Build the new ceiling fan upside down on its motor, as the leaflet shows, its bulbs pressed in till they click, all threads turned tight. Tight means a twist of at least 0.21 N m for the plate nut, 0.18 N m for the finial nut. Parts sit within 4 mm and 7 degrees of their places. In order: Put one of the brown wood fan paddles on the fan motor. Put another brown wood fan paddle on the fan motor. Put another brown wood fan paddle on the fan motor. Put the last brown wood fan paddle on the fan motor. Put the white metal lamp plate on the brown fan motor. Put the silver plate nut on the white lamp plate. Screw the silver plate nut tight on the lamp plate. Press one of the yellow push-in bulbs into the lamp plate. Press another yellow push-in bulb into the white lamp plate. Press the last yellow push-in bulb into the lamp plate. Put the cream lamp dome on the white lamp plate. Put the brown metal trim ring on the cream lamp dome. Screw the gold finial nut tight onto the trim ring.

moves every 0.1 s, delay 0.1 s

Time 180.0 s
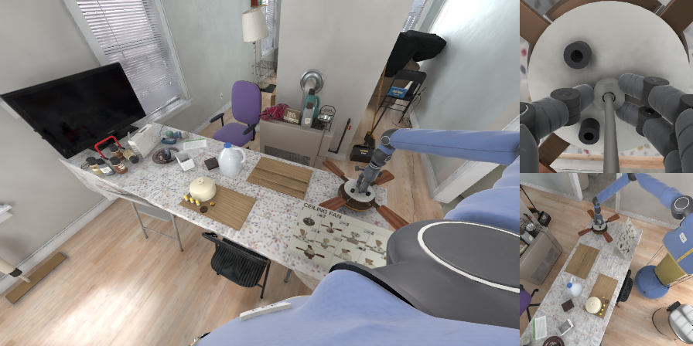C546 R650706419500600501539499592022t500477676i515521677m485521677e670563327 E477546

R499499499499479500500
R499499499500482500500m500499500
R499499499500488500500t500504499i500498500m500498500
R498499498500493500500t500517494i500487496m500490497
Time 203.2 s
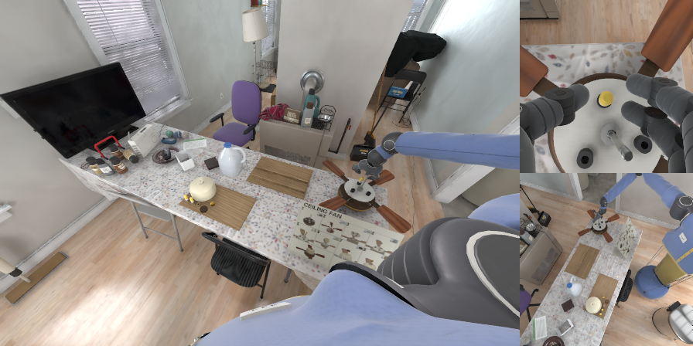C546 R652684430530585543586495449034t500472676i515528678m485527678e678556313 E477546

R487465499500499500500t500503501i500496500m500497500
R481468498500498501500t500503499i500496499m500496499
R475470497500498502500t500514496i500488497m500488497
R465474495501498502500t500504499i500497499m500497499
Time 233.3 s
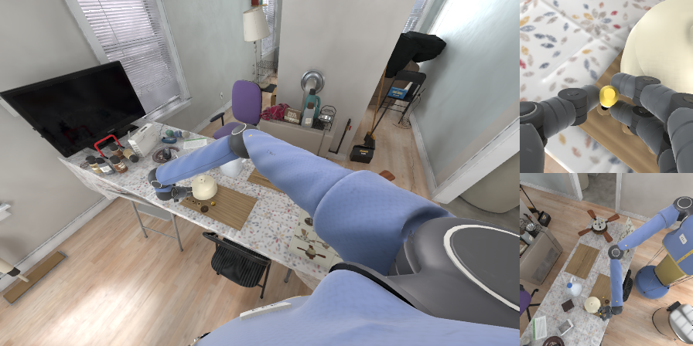C546 R385711415489578561599500517008t500484676i515513678m485515678e489590374 E477546

R535471499498504500500
R546482500498505500500
R552492500498506500500
R554496500498506500500
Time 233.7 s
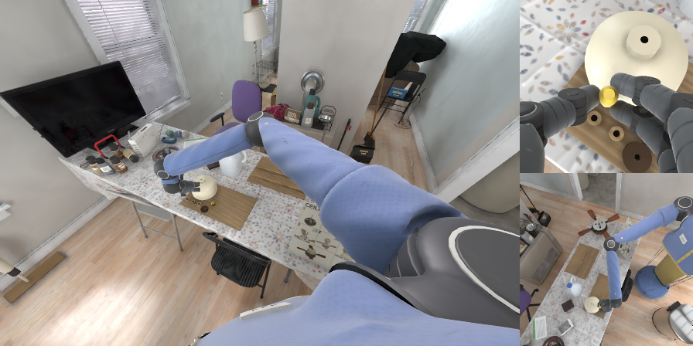C546 R401701415492580560599502511008t500484676i515513678m485515678e502583382 E477546

R553496499498506499500
R553496499498506499500
R554496499498507500500
R555497499498507500500
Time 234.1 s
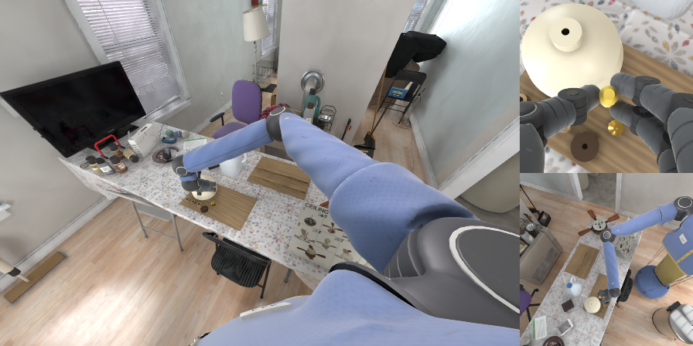C546 R425699415497582558600502502008t500484676i515513678m485515678e520582388 E477546

R554497499499506499500e538495507
R553497499499506499500e531480508
R553496499498506499500e532478507
R553496499498507499500e538488505
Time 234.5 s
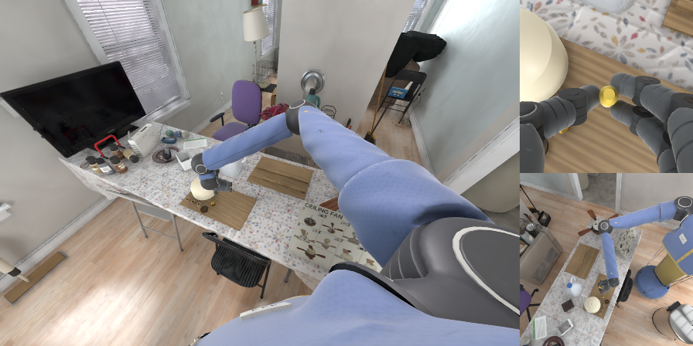C546 R445699415501582557600503494008t500484676i515513678m485515678e537577392 E477546

R554497499498507499500e543495503
R554497499499506499500e545495502
R554496499499506500500e545495499
R553496499499506500500e544495497
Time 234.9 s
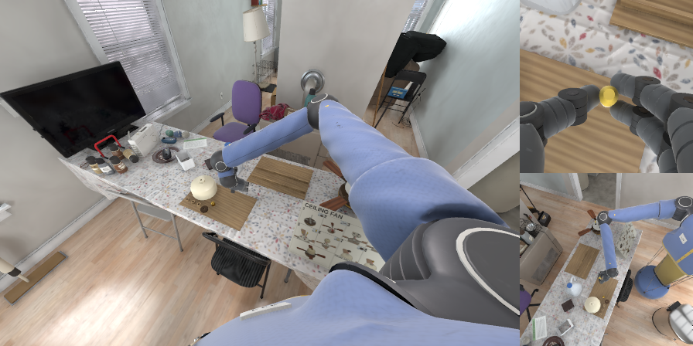C546 R472698415506584554599503484008t500484676i515513678m485515678e555573393 E477546

R552496499499506499500
R552496499499506499500
R553496499499507499500
R554496499499507499500
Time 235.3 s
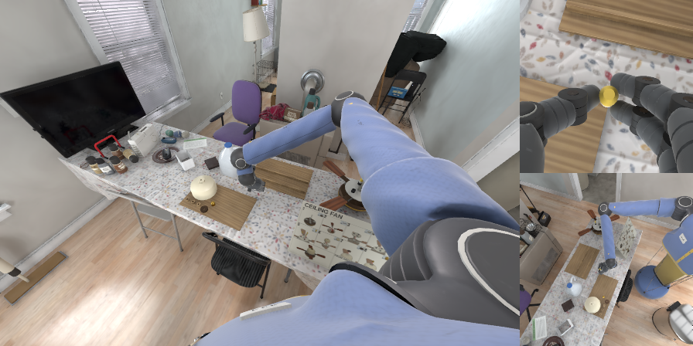C546 R495696415511585552597503475008t500484676i515513678m485515678e575570392 E477546

R553496499499506499500
R553496498499506500500e548493486
R553496499500506500500e548491485
R553495499500506499500
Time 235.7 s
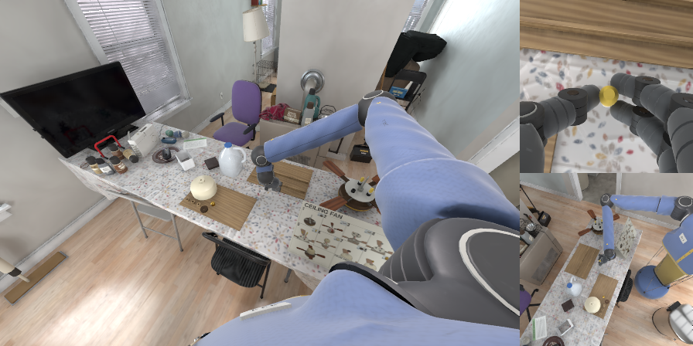C546 R516696415515585550594502467008t500484676i515513678m485515678e595568387 E477546

R553496499500506499500
R553496498499506499500
R553496499499507499500
R553495499500507499500e544494476
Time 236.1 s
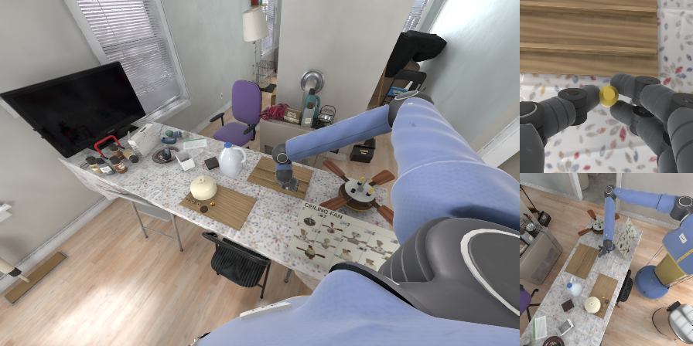C546 R543694415521586547591501458008t500484676i515513678m485515678e615565379 E477546

R553496498501506499500
R553496498501506499500
R553495499500506499500
R552495500500506499500
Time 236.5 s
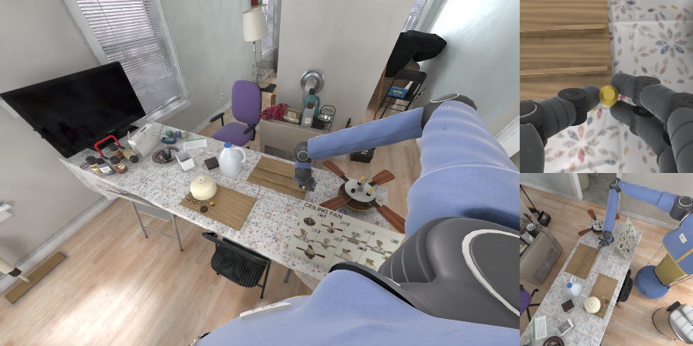C546 R566693415526585545586500449008t500484676i515513678m485515678e634562368 E477546

R552496499501506500500
R553496498501506500500
R553495498501506499500
R553495499501506499500
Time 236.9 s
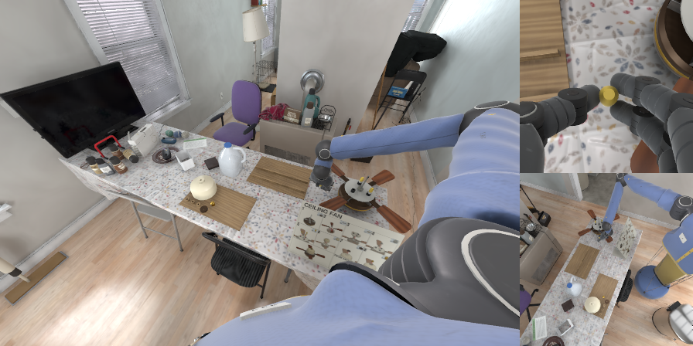C546 R590692415530585543581501442008t500484676i515513678m485515678e651561353 E477546

R552496499501506499500
R552496499501506499500
R552495499501505499500
R552495499501505499500
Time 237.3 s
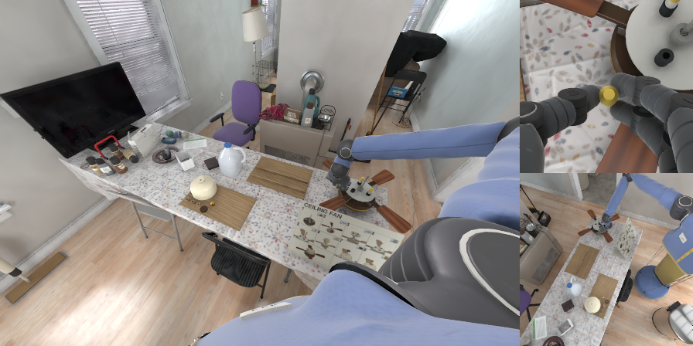C546 R613691416535584541576500435008t500484676i515513678m485515678e664559338 E477546

R551496498501506499500
R544500498501505499500
R534504499501504499500
R518508499
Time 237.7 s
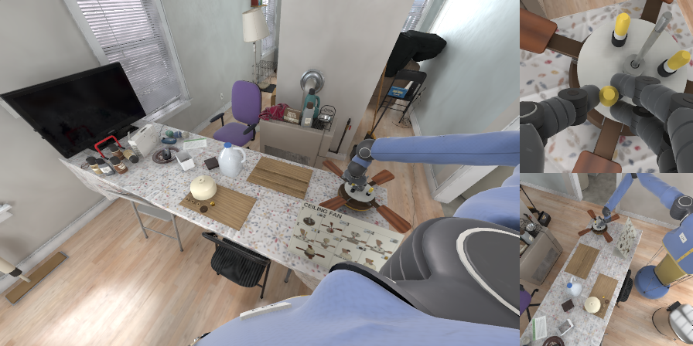C546 R634691416539583539570500429008t500484676i515513678m485515678e672558325 E477546

R506509499
R499505498
hold
R499498499
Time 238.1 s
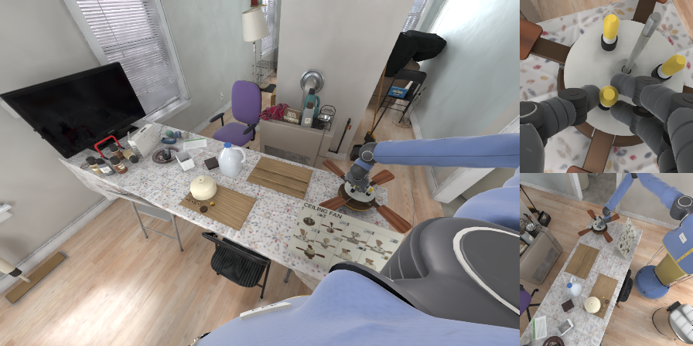C546 R637695415540583539570500428008t500484676i515513678m485515678e673558323 E477546

hold
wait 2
R498498498
hold
hold
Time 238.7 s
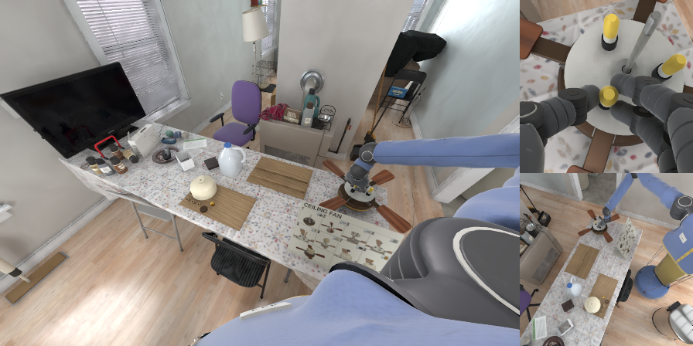C546 R637695416540583539570500428008t500484676i515513678m485515678e673558324 E477546

R499498499
hold
Rt500509496i500494498
R499498499500500501500
hold
R500499499500500501500
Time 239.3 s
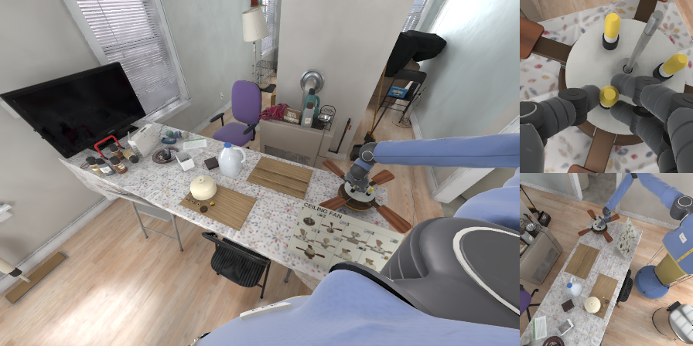C546 R637695416539583539570500428008t500484676i515513678m485515678e673558323 E477546

R500499500500500501500
R500499500500500501500
hold
hold
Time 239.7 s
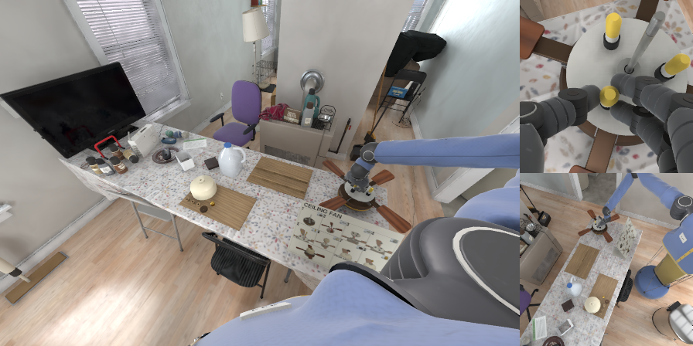C546 R637695416538584538570501428008t500484676i515513678m485515678e673558323 E477546

hold
hold
hold
R500498498
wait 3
R499498499499500499500
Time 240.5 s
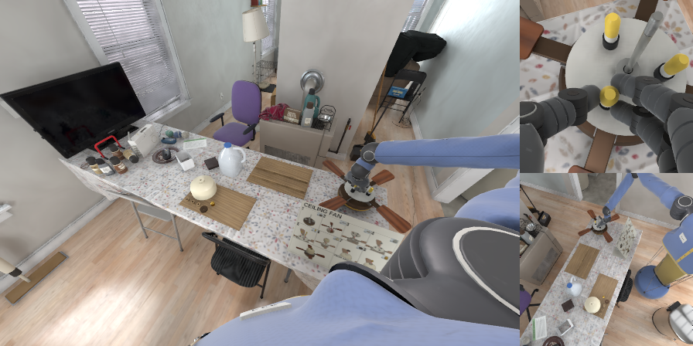C546 R637695416538584539570501428008t500484676i515513678m485515678e673558323 E477546

hold
R499499499499500498500
R500501498
R499503499499500499500
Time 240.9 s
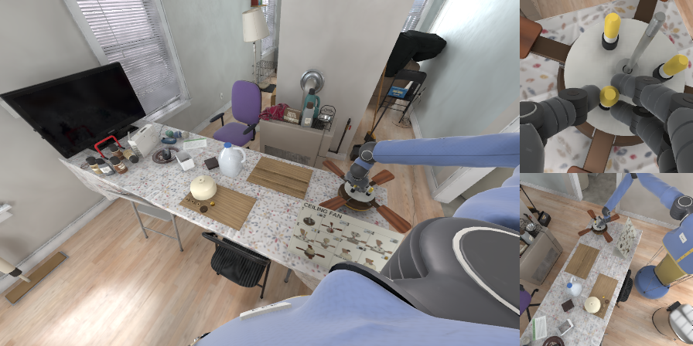C546 R637695416540584537570499428008t500484676i515513678m485515678e672559324 E477546

R499503499e496500507
R499503499e497499506
R499503498
R499502498
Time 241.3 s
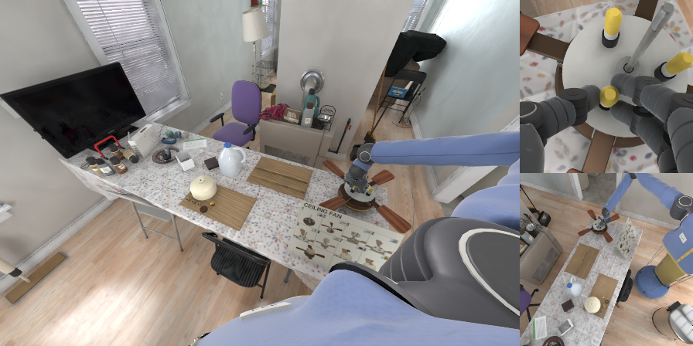C546 R637698416540584537570498428008t500484676i515513678m485515678e671558326 E477546

hold
hold
hold
Rt500517493i500487495m500486495
R500500498t500527486i500478490m500477490
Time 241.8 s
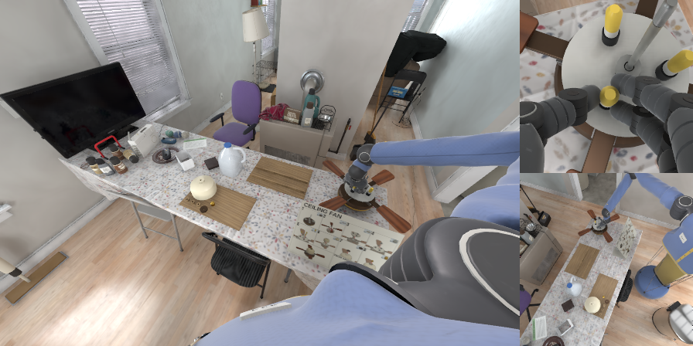C546 R637698416540584537570498428008t500484676i515513678m485515678e671559327 E477546

R500502499t500531482i500475487m500473487
R500503499t500529484i500476489m500474488
R501505500t500529484i500476489
R502508500t500530484i500475488m500472487
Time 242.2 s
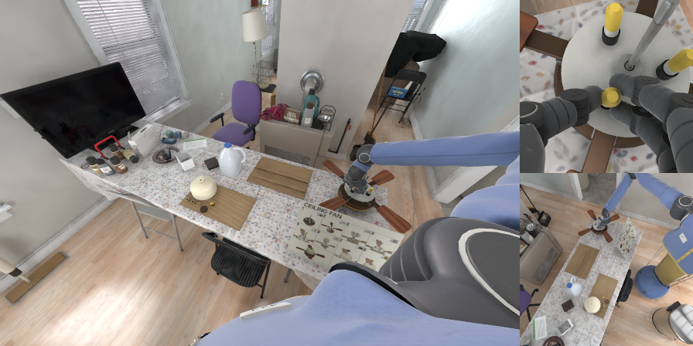C546 R638699416540584537570498428004t500486675i515512677m485515678e671559328 E477546

R502511500i500476488
R503512501
R503512500
hold
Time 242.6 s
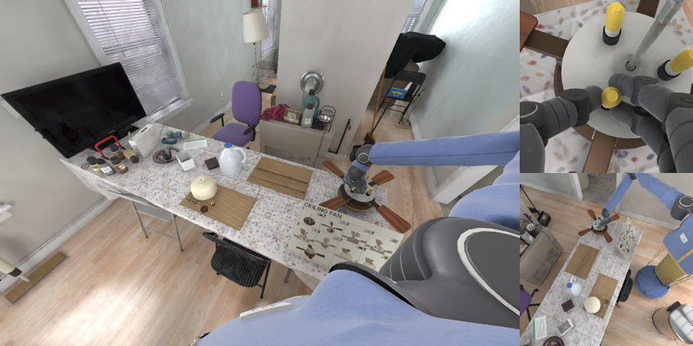C546 R638700418540584536570498428004t500487674i515511677m485515677e671559330 E477546

hold
R502509499
R502506499
R501503498
R500500498
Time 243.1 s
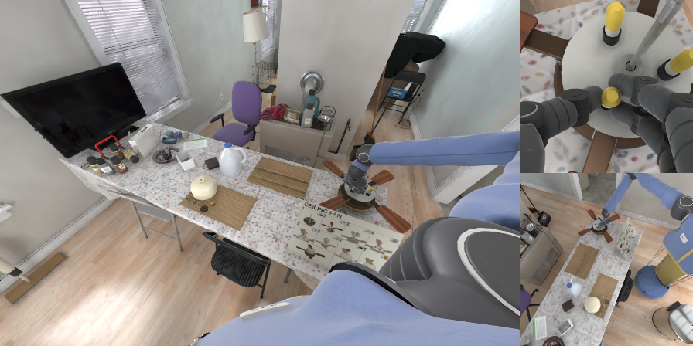C546 R638700418540584536570497428004t500487674i515511677m485515677e671559329 E477546

R500497497
R500495497
hold
hold
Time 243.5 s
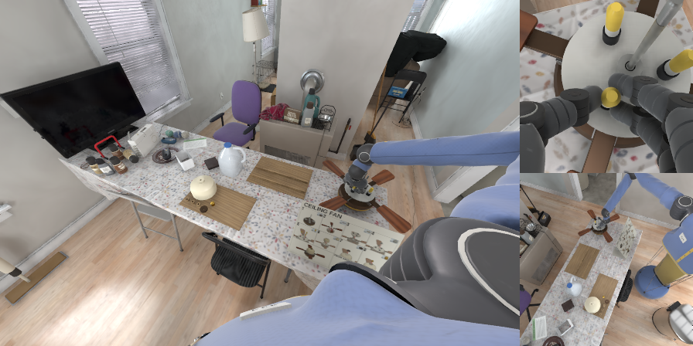C546 R637699416540584536570497429004t500486675i515511677m485515678e671559327 E477546

R499497498t500523488i500482491m500479491
R499498498t500508496i500494497m500493497
Rt500499500i500501500m500501500
R500497498t500498500i500502500m500502500
R500493498t500497500i500503500m500503500
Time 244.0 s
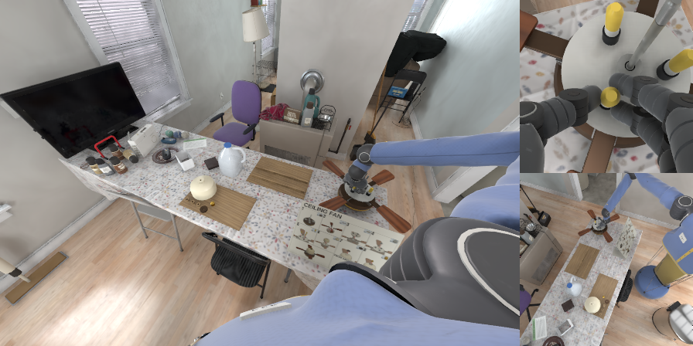C546 R637699416540584536570498428007t500485675i515512678m485516678e670559327 E477546

R499486498t500497500i500504500m500504500
R498475499t500489500i500514499m500511500
R494468499501500501500t500493501i500507500m500504500
R484469500501500503500t500488501i500512500m500509500
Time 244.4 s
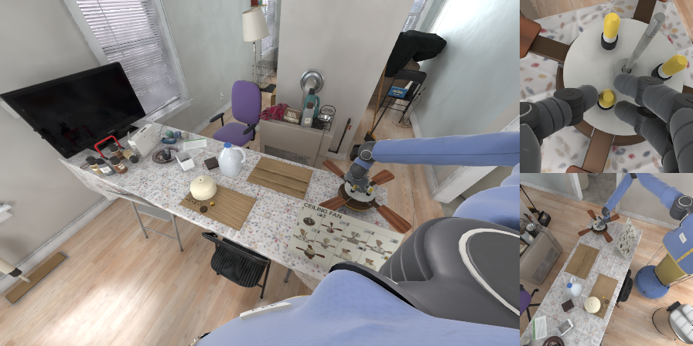C546 R637693416540584537570498428019t500479676i515518678m485521678e672558324 E477546

R472475501502499505500t500488500i500513500m500511500
R458485504503498506500t500491500i500511500
R449494504504497508500t500495500
R445498505505497509500
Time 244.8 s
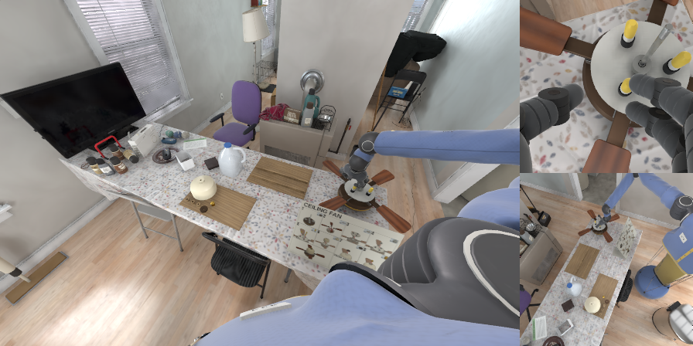C546 R626683417533585540571505430046t500465676i515533678m485533678e673557323 E477546

R447498504505497509500m500501500
R446499503504497509500e491498517
R446498503503497509500e487499518
R444498504503497509500
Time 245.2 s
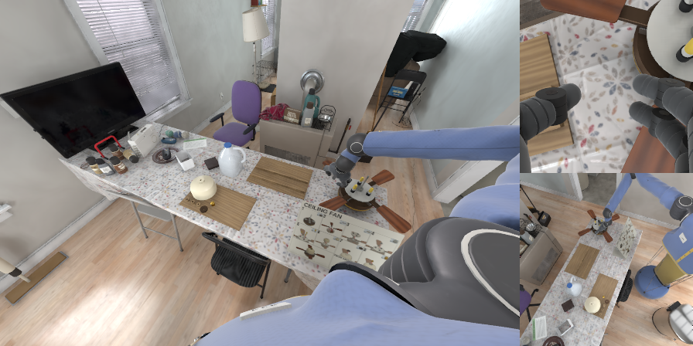C546 R602683419521586547572519434049t500463676i515535678m485535678e669557330 E477546

R445500503502498508500
R445499504501498507500
R445500504501498506500
R445500504500498505500e473502532
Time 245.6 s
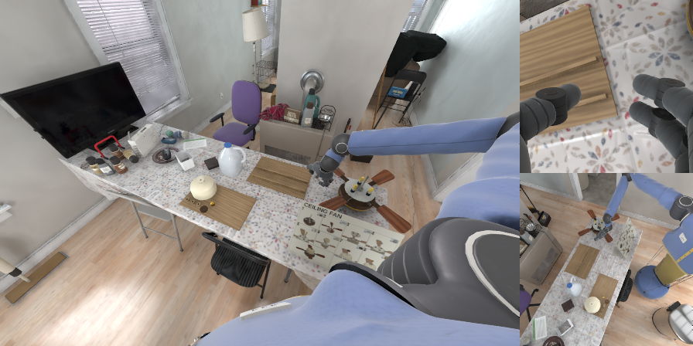C546 R578683422509586550572529437050t500463676i515535678m485535678e661558341 E477546

R445500504500498505500
R445500504500499505500
R445501503499499504500
R445500504499498504500e466504530
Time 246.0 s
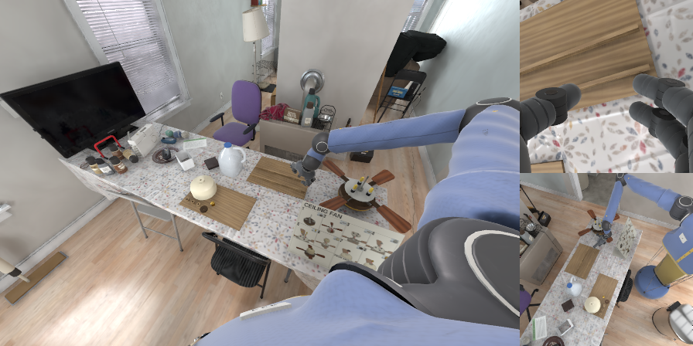C546 R554684424502586550571534438050t500463676i515535678m485535678e648560356 E477546

R445500504500498504500e466504528
R445500504500499505500e466504526
R445500504499499505500
R445500504499498504500
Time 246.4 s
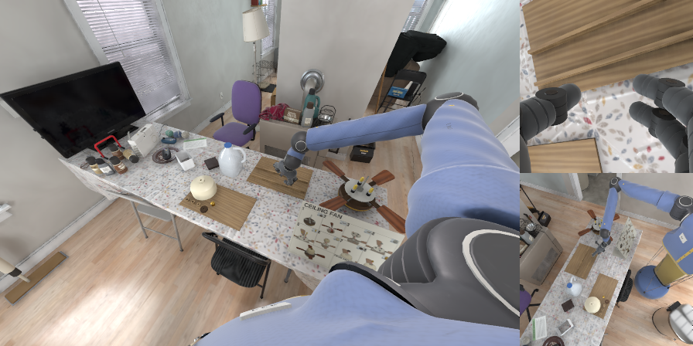C546 R530685426495587549570538439050t500463676i515535678m485535678e632561369 E477546

R446500504500498504500
R445500503500499505500
R446500504500499505500e465506518
R445500504499498504500
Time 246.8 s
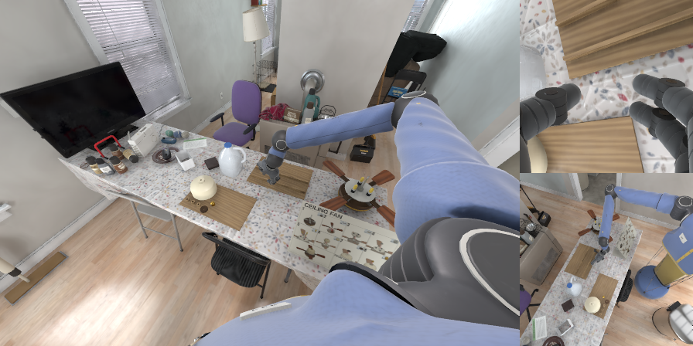C546 R506686428489587548568542440050t500463676i515535678m485535678e615565379 E477546

R445500504499498504500
R445501504500499505500
R446500504500499505500
R445500503498499503500e458507513
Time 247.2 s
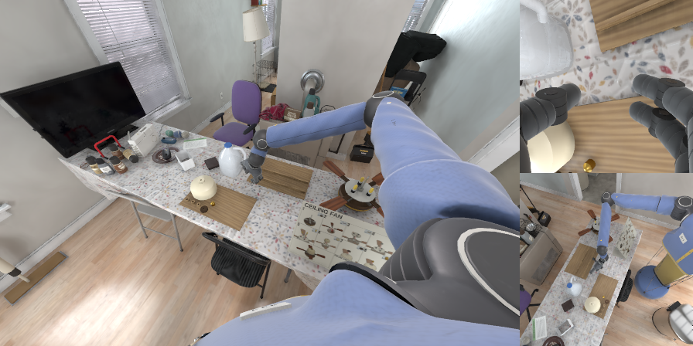C546 R482687431482587547567545441050t500463676i515535678m485535678e598568386 E477546

R445500504497499502500e453506512
R444500505496499501500e450505511
R445501504494499499500e446503510
R444501505491499497500
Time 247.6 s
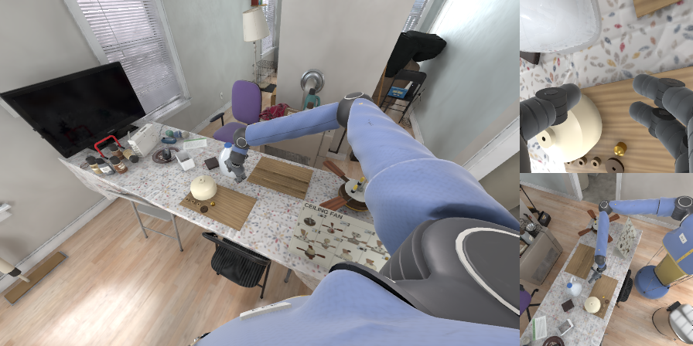C546 R458688433479588542566545440050t500463676i515535678m485535678e577571391 E477546

R445501505489499495500
R449502505488500494500e432512500
R452502505488500493500
R457502504489500493500
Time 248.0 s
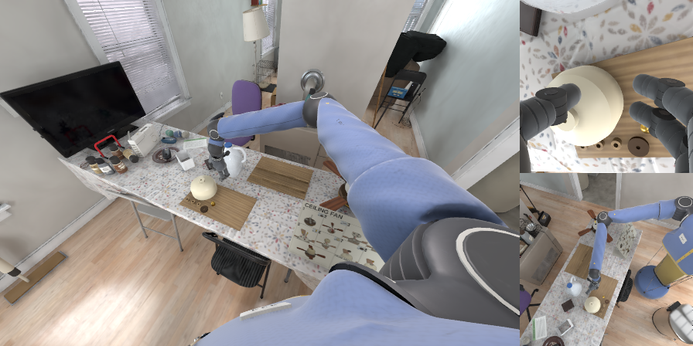C546 R435690435485595527569530434050t500463676i515535678m485535678e548573393 E477546

R460500503490500494500
R462501502490500494500
R466502502492500495500
R471504502493500496500
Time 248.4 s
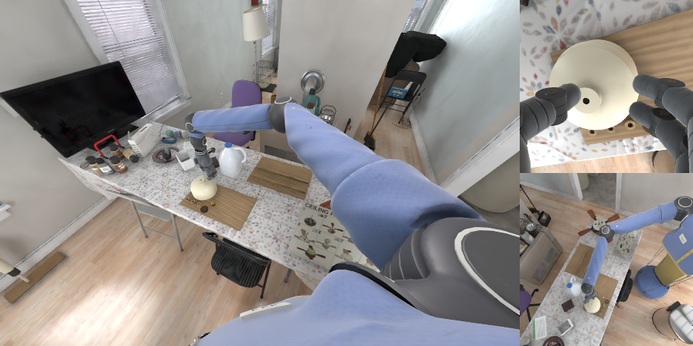C546 R417691437494599510572511431050t500463676i515535678m485535678e518574389 E477546

R476505502494500496500
R482506500496500497500
R491508499
R499507499
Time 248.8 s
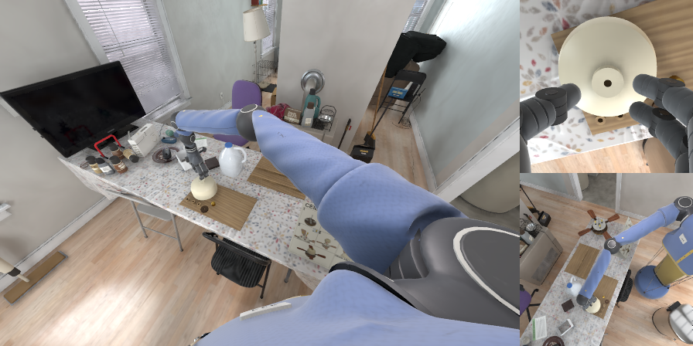C546 R407694438500600500572500431050t500463676i515535678m485535678e493577379 E477546

R501503499
hold
hold
R499499498
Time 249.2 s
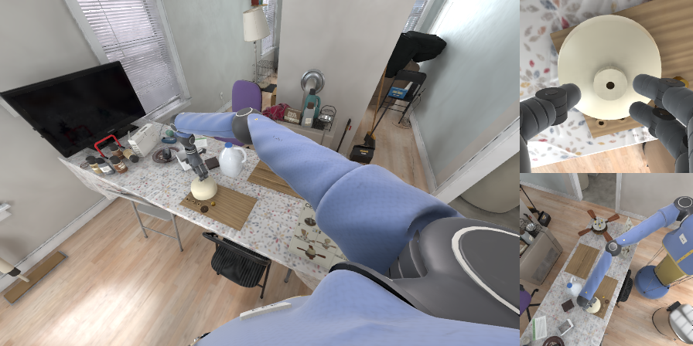C546 R406696438500600500572500431050t500463676i515535678m485535678e491578378 E477546

R499504497
R500510497
R500515497
R500517496
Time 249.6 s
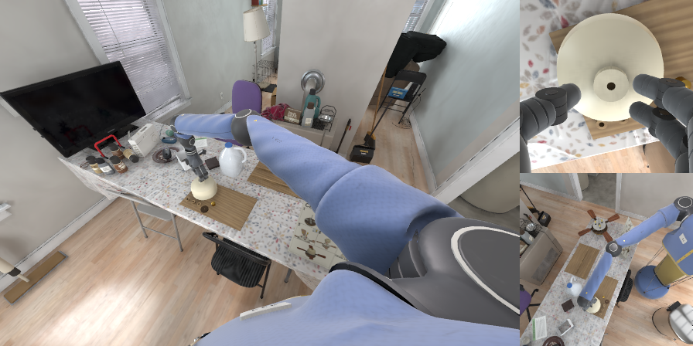C546 R406699438500600500572500430050t500463676i515535678m485535678e490580377 E477546

R500515496
R500511498
R500505498
hold
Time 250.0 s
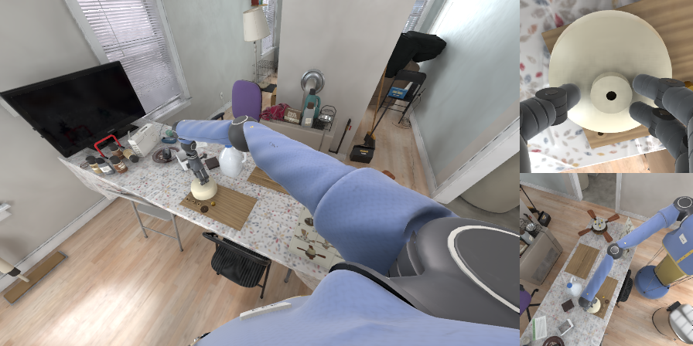C546 R406706438500600500572500431050t500463676i515535678m485535678e488584375 E477546

Rt500504500i500497500m500496500
R501500498t500511500i500489500m500488500
Rt500508500i500493500m500493500
Rt500506498i500495499m500494499
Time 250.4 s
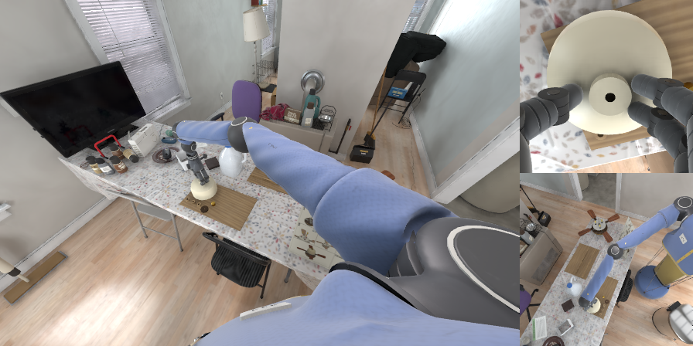C546 R406706438500600500572500431042t500468676i515532678m485532678e487584375 E477546

Rt500516494i500489496m500489496
Rt500526490i500482494m500481494
R500499497t500526490i500481494m500482494
R500494498t500527489i500480494m500481494
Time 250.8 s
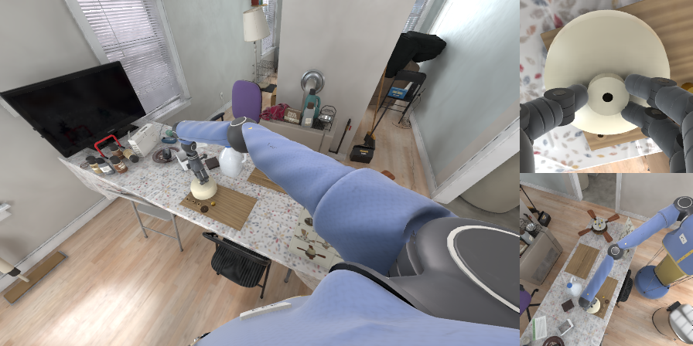C546 R406706438500600500572500431032t500472676i515526676m485526677e487584375 E477546

R500490498
R500487498i500479494m500480494
R501487498
R501490498
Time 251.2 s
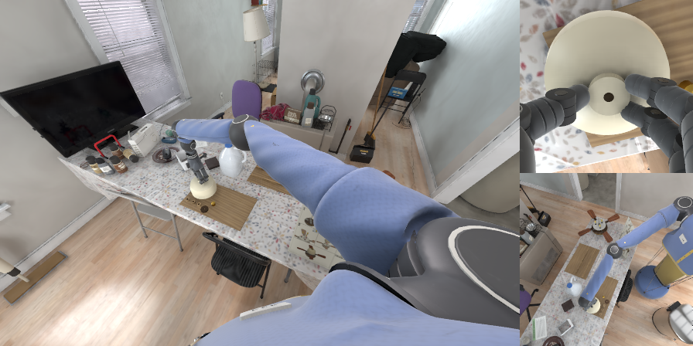C546 R406703438500600500572500430031t500473675i515526677m485526677e489582376 E477546

R500495498
hold
hold
hold
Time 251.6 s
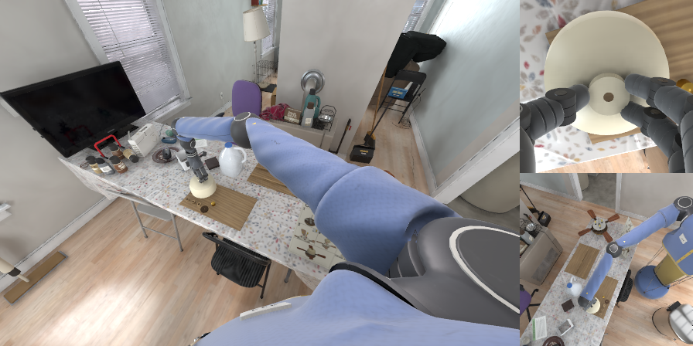C546 R406701438500600500572500431031t500473675i515526677m485526677e490581377 E477546

hold
hold
R501498498
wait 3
R501492497
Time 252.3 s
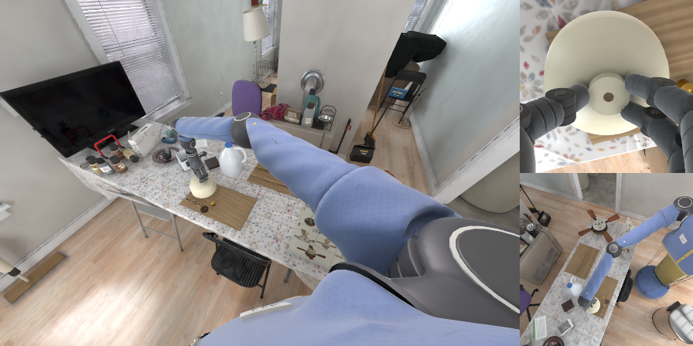C546 R406701438500600500572500430031t500473675i515526677m485526677e490581377 E477546

R503485497
R513479498
R526477497e533478517
R540478496e546467522
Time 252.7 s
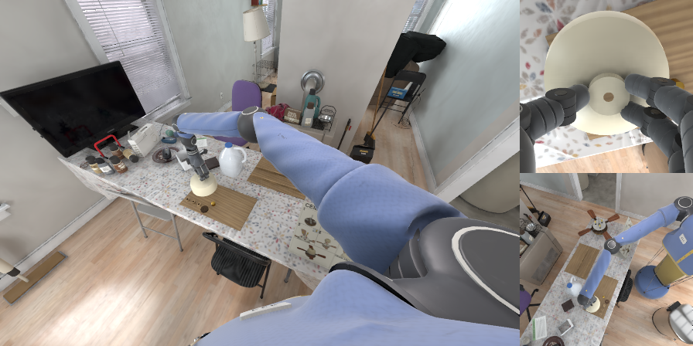C546 R409697437500600501572500431031t500473675i515526677m485525677e496578380 E477546

R550480494500500500500e555472522
R554482494e558484518
R554482494e556488514
R553483495500500500500e554488511
